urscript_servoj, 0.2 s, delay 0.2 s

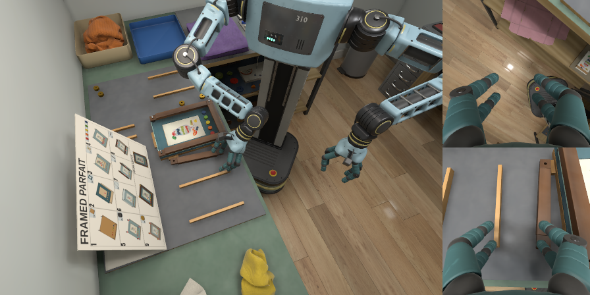R joints 68 14 -99 92 -141 97 39, 486 -68 828, 43 -37 -82, -70 -71 -5, 70, tips 19 -43 131, 19 43 131, -19 43 131, -19 -43 131. L joints 69 87 -84 129 -109 68 -53, 403 314 904, 24 -4 -97, -17 -99 0, 55, tips 19 35 131, 19 -35 131, -19 -35 131, -19 35 131. Torso joints 704. Base. Camera 908 134 1636, -49 -24 -84, -43 90 -1
servoj([1.1929, 0.2410, -1.7286, 1.5997, -2.4633, 1.6906, 0.6855]) # right
rq_move(95) # right
set_thumb([0.019, -0.043, 0.131]) # right
set_index([0.019, 0.043, 0.131]) # right
set_middle([-0.019, 0.043, 0.131]) # right
set_ring([-0.019, -0.043, 0.131]) # right
servoj([1.2104, 1.5107, -1.4662, 2.2601, -1.9016, 1.1862, -0.9300]) # left
rq_move(130) # left
set_thumb([0.019, 0.035, 0.131]) # left
set_index([0.019, -0.035, 0.131]) # left
set_middle([-0.019, -0.035, 0.131]) # left
set_ring([-0.019, 0.035, 0.131]) # left
set_torso([0.704])
set_base([0.000, 0.000, 0.0000])

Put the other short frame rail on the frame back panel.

servoj([1.1991, 0.1151, -1.7295, 1.4525, -2.4392, 1.6702, 0.6700]) # right
rq_move(94) # right
set_index([0.019, 0.044, 0.131]) # right
servoj([1.2084, 1.5098, -1.4680, 2.2590, -1.9045, 1.1832, -0.9293]) # left
rq_move(129) # left
set_thumb([0.019, 0.036, 0.131]) # left
set_index([0.019, -0.036, 0.131]) # left
set_middle([-0.019, -0.036, 0.131]) # left
set_ring([-0.019, 0.036, 0.131]) # left
set_torso([0.705])
set_base([0.000, 0.000, -0.0001])
